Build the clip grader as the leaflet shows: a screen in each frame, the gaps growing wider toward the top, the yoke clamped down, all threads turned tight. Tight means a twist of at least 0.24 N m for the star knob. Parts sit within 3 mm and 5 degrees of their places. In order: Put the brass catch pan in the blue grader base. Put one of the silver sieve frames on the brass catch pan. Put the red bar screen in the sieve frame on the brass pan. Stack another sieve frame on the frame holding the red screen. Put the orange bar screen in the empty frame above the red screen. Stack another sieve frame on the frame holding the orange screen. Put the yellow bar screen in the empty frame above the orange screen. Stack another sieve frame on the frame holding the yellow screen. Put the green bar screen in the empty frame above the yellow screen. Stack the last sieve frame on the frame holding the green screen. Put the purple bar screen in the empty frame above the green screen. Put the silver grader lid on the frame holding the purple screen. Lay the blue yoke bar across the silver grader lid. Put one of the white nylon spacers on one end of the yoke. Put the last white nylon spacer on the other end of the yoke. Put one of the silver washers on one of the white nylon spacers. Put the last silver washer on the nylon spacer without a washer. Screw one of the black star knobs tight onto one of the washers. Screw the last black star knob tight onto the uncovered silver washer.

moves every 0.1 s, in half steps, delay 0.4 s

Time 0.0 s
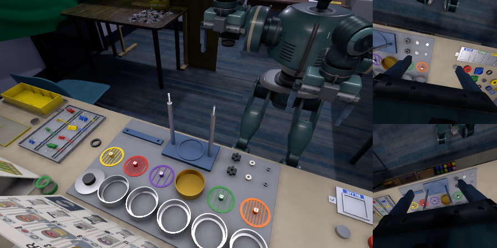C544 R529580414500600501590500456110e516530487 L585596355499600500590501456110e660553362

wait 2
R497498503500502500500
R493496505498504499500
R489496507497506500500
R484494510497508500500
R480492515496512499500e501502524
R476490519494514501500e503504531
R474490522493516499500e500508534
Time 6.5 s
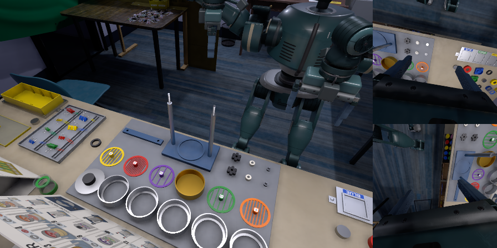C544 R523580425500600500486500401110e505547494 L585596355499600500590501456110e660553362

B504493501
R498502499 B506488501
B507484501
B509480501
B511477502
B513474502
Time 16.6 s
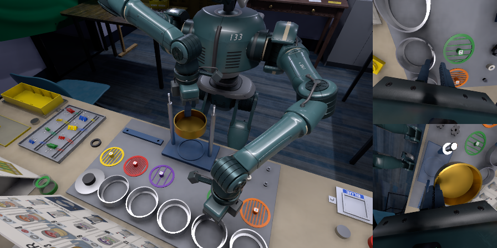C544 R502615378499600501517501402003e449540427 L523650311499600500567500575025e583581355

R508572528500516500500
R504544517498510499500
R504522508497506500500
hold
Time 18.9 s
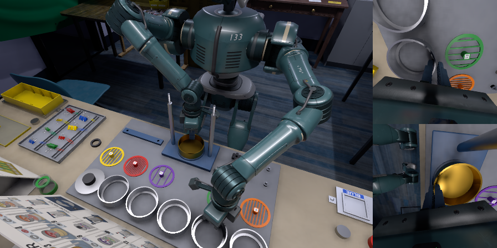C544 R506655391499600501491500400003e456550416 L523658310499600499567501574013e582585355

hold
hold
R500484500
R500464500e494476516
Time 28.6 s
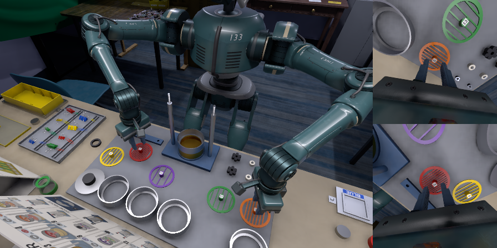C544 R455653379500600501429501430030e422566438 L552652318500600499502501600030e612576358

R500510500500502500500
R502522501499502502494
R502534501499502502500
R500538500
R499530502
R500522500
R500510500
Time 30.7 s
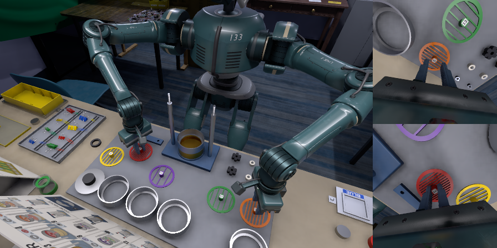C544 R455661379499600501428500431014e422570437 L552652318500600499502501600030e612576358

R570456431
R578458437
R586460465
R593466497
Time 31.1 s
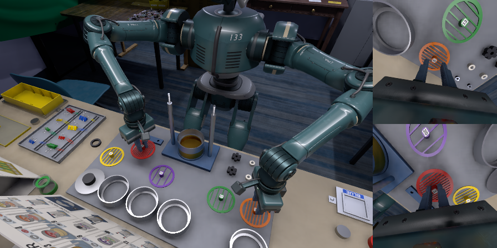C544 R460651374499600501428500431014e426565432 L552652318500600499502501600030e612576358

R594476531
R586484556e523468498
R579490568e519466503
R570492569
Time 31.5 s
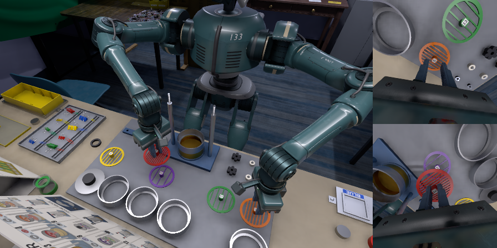C544 R478641360500600501428501431014e439563420 L552652318500600499502501600030e612575358

R553494552
R534498534500500500500
R517500517
hold
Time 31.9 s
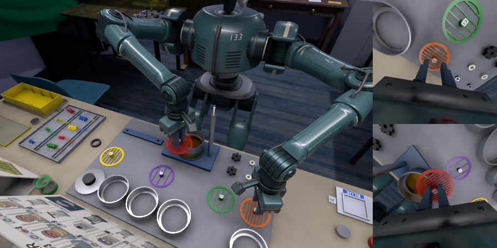C544 R496637370499600500428500431014e445557419 L552652318500600499502501600030e612576358

hold
hold
hold
hold
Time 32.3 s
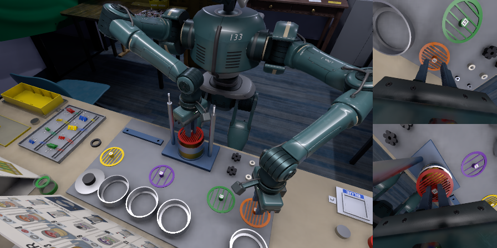C544 R504636379499600500428499431014e447554419 L552652318500600499502501600030e612576358

hold
R498512499
R498522499
R500522500
R500514500
R500512500
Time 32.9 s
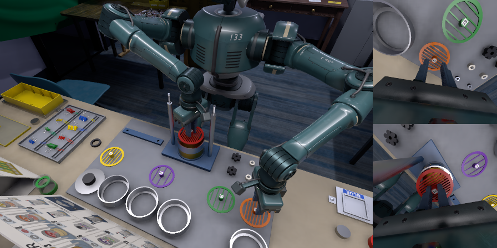C544 R505636379499600500428500431014e447554419 L552652318500600499502501600030e612576358

R500516500
R500526500
R500532500
R500528500
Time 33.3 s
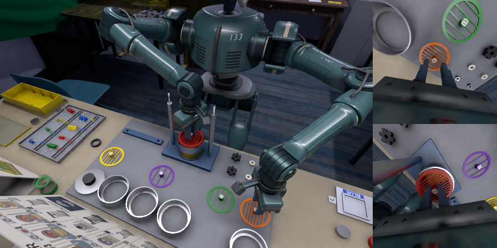C544 R504641378499600500428500431014e447556418 L552652318500600499502501600030e612576358

R500518500
R500510500
hold
hold
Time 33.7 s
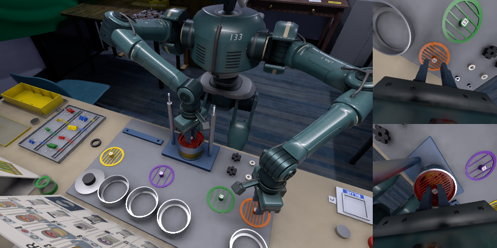C544 R504646379499600500428500431014e448558416 L552652318500600499502501600030e612576358

R500502500500500500512
hold
hold
hold
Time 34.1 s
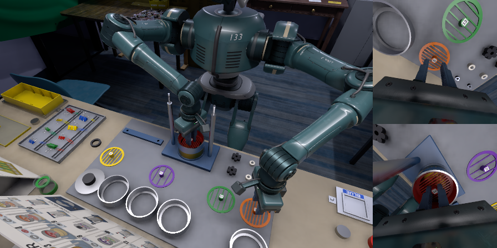C544 R504648378499600500428500431014e448560415 L552652318500600499502501600030e612576358

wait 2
R500482500
R498464496500498500497
R484450479500488500500
R468450458500478500500
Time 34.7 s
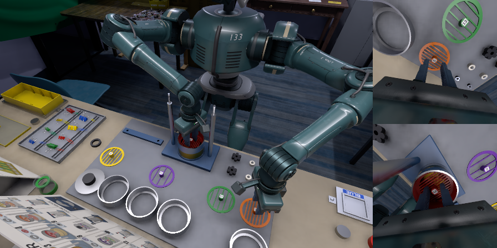C544 R504648378499600500428500431026e448560415 L552652318500600499502501600030e612576358

R450474438501468498500
R436504426500464500500e491526495
R429524423500462500500
R426530420500462500500
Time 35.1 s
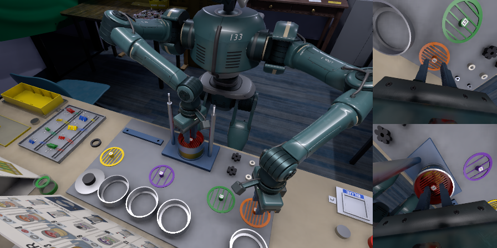C544 R504643378499600500429499429023e447558417 L552652318500600499502501600030e612576358

R426532420499462502500
R426534420499462502500
R429532423499462502500
R433530427499464502500
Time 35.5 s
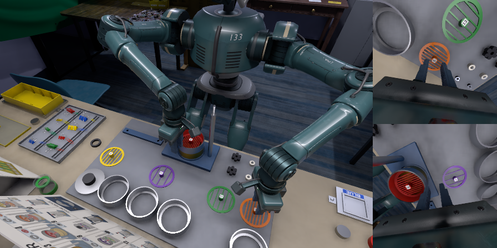C544 R491640362500600501450501413023e444562417 L552652318500600499502501600030e612576358

R446524443499472502500
R468516463499482502500
R484506482499490502500
hold
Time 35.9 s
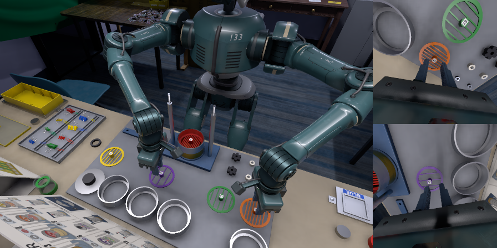C544 R476647345500600501476501403023e447574412 L552652318500600499502501600030e612576358

hold
hold
hold
hold
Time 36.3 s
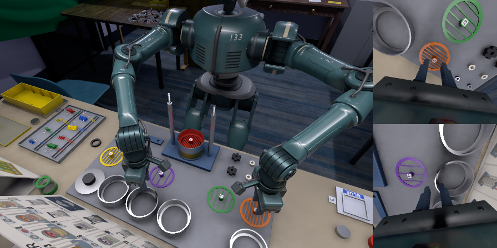C544 R468651337500600502491502400023e453581408 L552652318500600499502501600030e612576358

hold
R501510498
R503522497498500499489
R501534498
R500538500
R501530498
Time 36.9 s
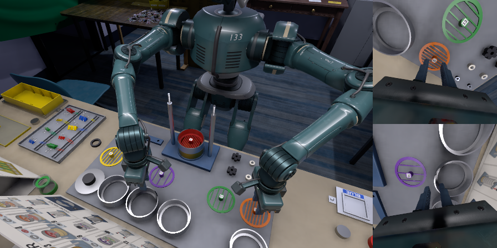C544 R467651337499600501491501400023e453581408 L552652318500600499502501600030e612576358

R501522498
R500510500
hold
hold
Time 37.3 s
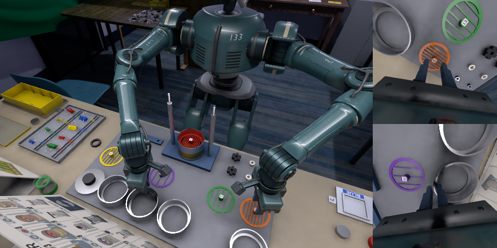C544 R468658336500600501491501400012e453584408 L552652318500600499502501600030e612576358

R500500500500500500488
hold
hold
hold
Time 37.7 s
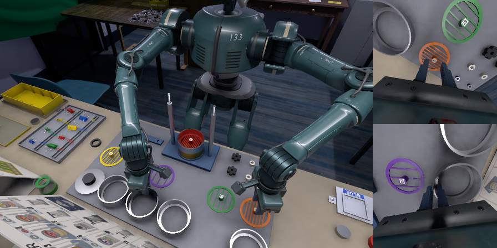C544 R468660336500600501491500400012e454586408 L552652318500600499502501600030e612576358

hold
hold
R500486500
R502466501
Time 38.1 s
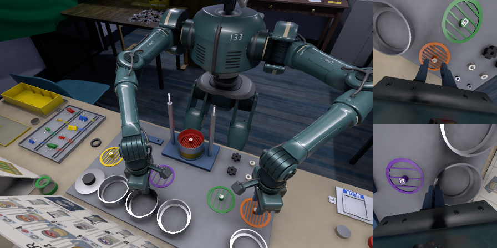C544 R468660336500600501491501400003e454586408 L552652318500600499502501600030e612576358

R510438510
R519420524
R531414538e468430523
R540418552e469430529
R544422557e473434530
R545424558
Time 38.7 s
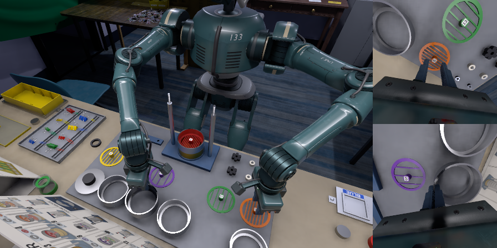C544 R469653337500600501491501400003e452582409 L552652318500600499502501600030e612576358

R545422558501500498500
R545422558
R544424557
R545426558
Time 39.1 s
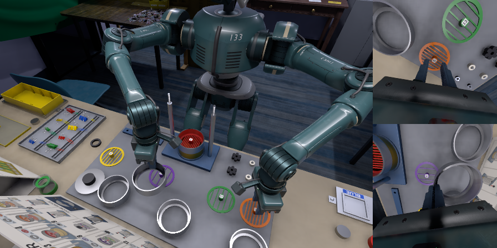C544 R476636347499600500491500400003e445567415 L552652318500600499502501600030e612576358

R547434562
R550448568e501456527
R551484571e499468523
R548522571
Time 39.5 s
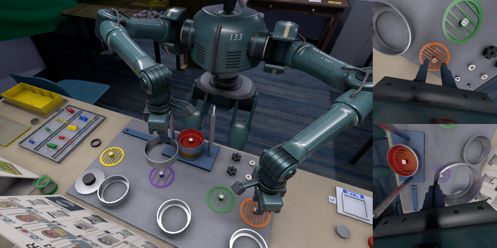C544 R485620359499600500491500400003e442556421 L552652318500600499502501600030e612576358

R539556563
R533574554
R530582548
R528580544
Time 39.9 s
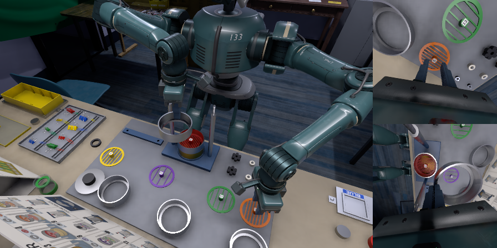C544 R495610373499600500491500400003e442548426 L552652318500600499502501600030e612576358

R519562531
R509538518
R504516508e505498497
hold
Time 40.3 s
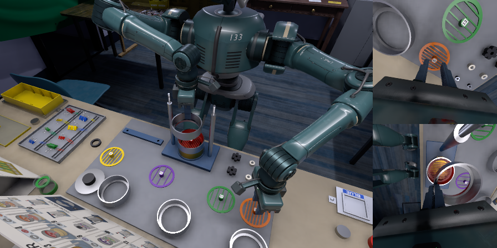C544 R503624386499600501491500400003e441550425 L552652318500600499502501600030e612576358

R501500498
hold
hold
hold
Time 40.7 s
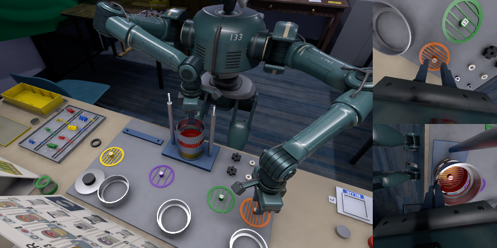C544 R505634391500600501491501400003e442553423 L552652318500600499502501600030e612576358

hold
R500510500 L501510498
R498522499 L501522498500500500494
R498522499 L501534498
R500516500 L500536500
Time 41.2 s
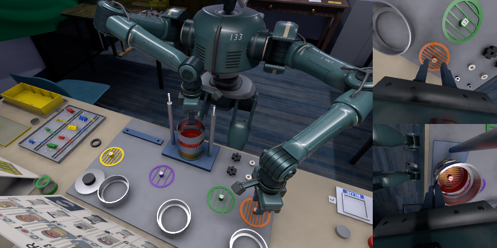C544 R506634390500600501491501400003e443553422 L552652318500600499502501600030e612576358

R500514500 L500532500
R500516500 L500522500
R500510500
R502504501
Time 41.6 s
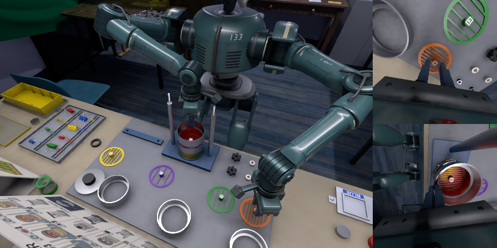C544 R505638390500600501491501400003e443554421 L552657317500600499502501600024e612577358

hold
R500500500
R500500500500500500514 L500500500499500502476
hold
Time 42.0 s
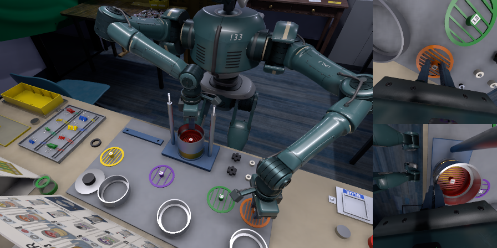C544 R505640390500600500491500400003e443556421 L552661317500600499502501600024e611580358

hold
hold
hold
hold
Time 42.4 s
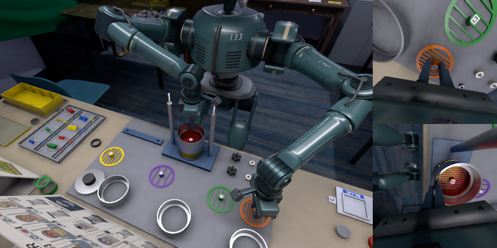C544 R506640390499600500491500400003e443556420 L552661317499600499502501600022e611580358

R500486500
R498466499
R498436496
R494414492500500500513
R482408478500502500500
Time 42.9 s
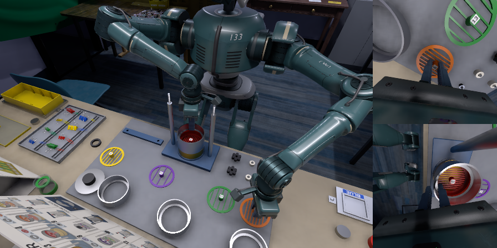C544 R506640390500600500491500400017e443556420 L552661317499600499502501600014e611580358

R468412458500506500500e492472525 L500498500
R453434440500510500500e494484516 L500484500
R442452429500512500500e495498506 L496468502
R428476430500514500500e490510502 L480454512
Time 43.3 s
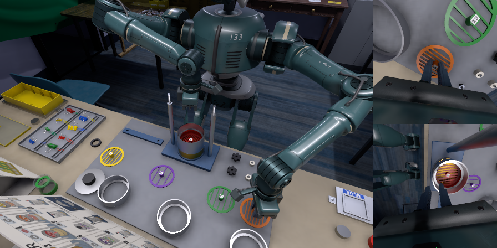C544 R505625389499600500491500400025e442551424 L552661317499600499502501600014e611580358

R417494437500516500500 L458446525e483468499
R409518456499520502500 L437448539501500498500e467466496
R407536475499526502500 L422456547e454474493
R409552494500528500500 L415460552e448478493
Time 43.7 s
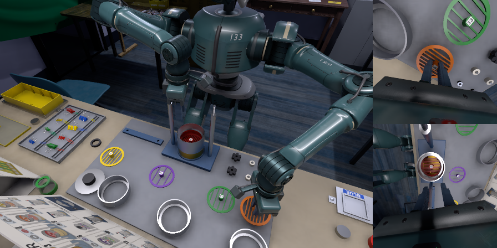C544 R496613378500600500485500401030e440548428 L552657318499600499502502600014e612578358

R412560505500526500500 L414460554e444476495
R413566511500524500500 L414460554e439472499
R414566509499524502500 L413460552e435476500
R416566511499524502500 L413460552
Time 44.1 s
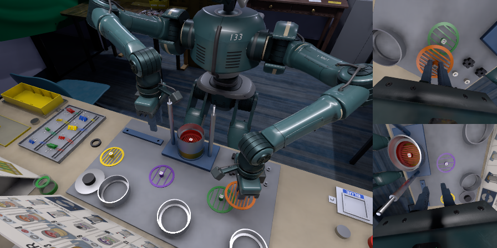C544 R475617368500600500467500406030e435552430 L537646327500600499502501600014e606572357

R417564512500524500500 L416460555
R415566512500524500500 L421462564
R413564511500524503500 L432466573
R417562512500524503500 L453472585
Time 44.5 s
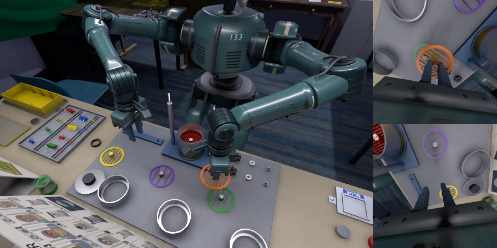C544 R457631370500600501451500413030e426559436 L519637338500600499502501600014e593567357

R424558510500522500500 L474480598
R441544508500518500500 L494488601
R462528505500510500500 L506494596e494474511
R482512503499504502500 L511498574
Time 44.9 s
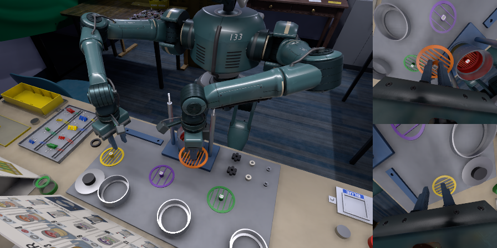C544 R441643372499600501438500422030e420566441 L505631350500600499502501600014e579563358

L509500549
L504500524
hold
hold
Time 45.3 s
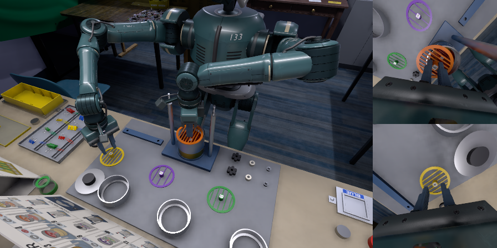C544 R428653374500600501428501430030e418572443 L502628373499600499502501600014e576558361

hold
hold
hold
hold
L501512498
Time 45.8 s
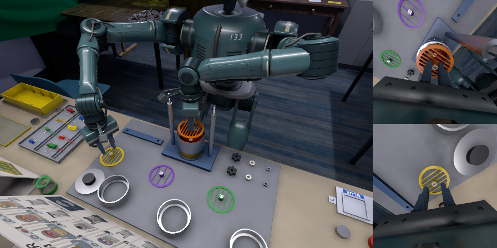C544 R428653374499600501428500430030e417572444 L503628378499600500502500600014e575556361

L501522498
L500524500
L499516502
L500514500
L500514500
L500524500
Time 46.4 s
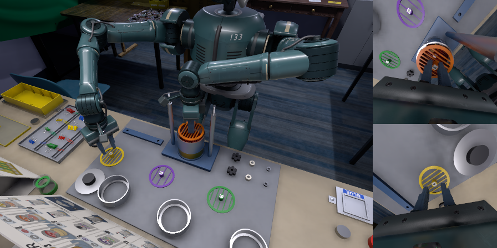C544 R428653374499600501428500430030e417572444 L503630378500600500502500600014e575557361

L500532500
L500530500
L500520500
hold
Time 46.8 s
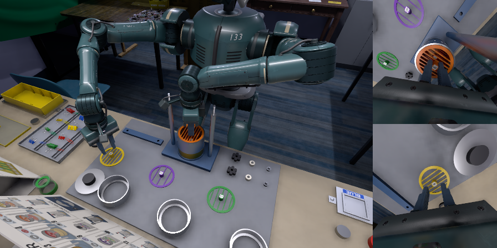C544 R428653374499600501428500430030e417572444 L503634378499600500502500600014e575559361

hold
hold
L500502500500500500512
hold
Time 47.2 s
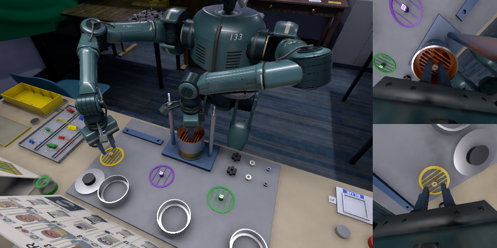C544 R428653374499600501428500430030e417572444 L503639378499600500502500600014e573562360

hold
hold
hold
hold
L500484500
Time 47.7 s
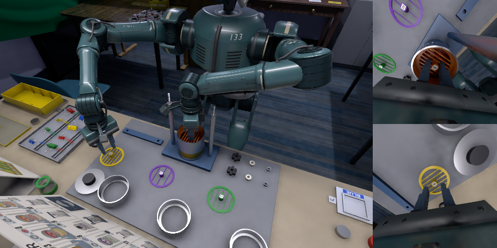C544 R428653374499600501428500430030e417572444 L503640378499600499502501600026e573562360

L499468494500500500497
L495450478500506500500
L490442455500514500500
L488450430500524500500
L486468410500532500500
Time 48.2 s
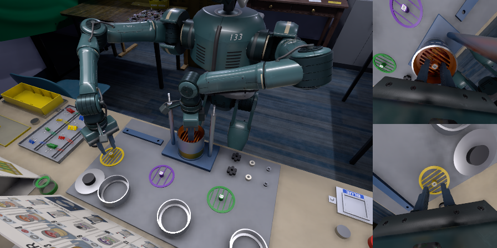C544 R428653374499600501428500430030e417572444 L503637378499600500502500600025e574561360

L486492400500536500500e495516496
L488512402500536500500
L489532403500536500500
L494550410498534499500
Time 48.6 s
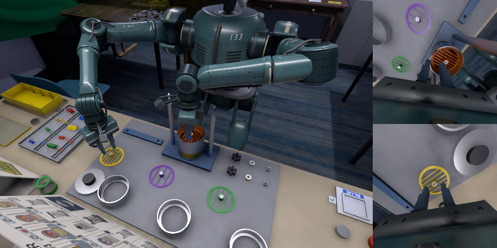C544 R428653374499600500428500430030e417572444 L501627366499600499515501599023e576559360

L496562414497534500500
L495566418499532502500
L495568421499532502500
L496562427499530502500
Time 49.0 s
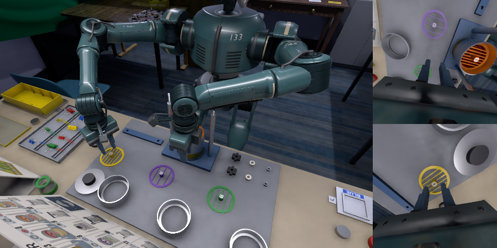C544 R428653374499600500428500430030e417572444 L499629348499600500537500593023e574565359

L496548445499522502500
L497530463499514502500
R500500500 L497514482497508500500
hold
